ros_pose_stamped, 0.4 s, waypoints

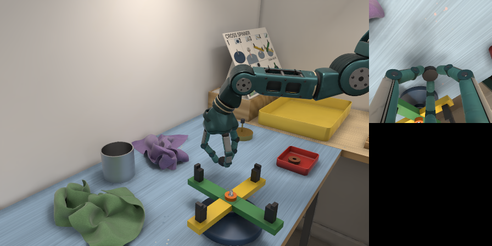R 497 240 66, -15 -4 -99, -95 -26 15, 30, tips 0 -24 152, 20 12 152, -20 12 152. Camera 166 890 487, 54 -74 -39, -81 -59 0
pose: {position: {x: 0.4970, y: 0.2400, z: 0.0661}, orientation: {x: 0.794, y: -0.603, z: -0.047, w: 0.060}}
gripper: {position: 0.0301}
thumb: {thumb_x: 0.0000, thumb_y: -0.0235, thumb_z: 0.1518}
index: {index_x: 0.0201, index_y: 0.0116, index_z: 0.1517}
middle: {middle_x: -0.0202, middle_y: 0.0117, middle_z: 0.1520}

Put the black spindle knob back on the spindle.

pose: {position: {x: 0.4434, y: 0.3218, z: 0.1282}, orientation: {x: 0.852, y: -0.518, z: -0.043, w: 0.066}}
gripper: {position: 0.0151}
thumb: {thumb_x: 0.0000, thumb_y: -0.0161, thumb_z: 0.1488}
index: {index_x: 0.0102, index_y: 0.0063, index_z: 0.1470}
middle: {middle_x: -0.0104, middle_y: 0.0063, middle_z: 0.1471}
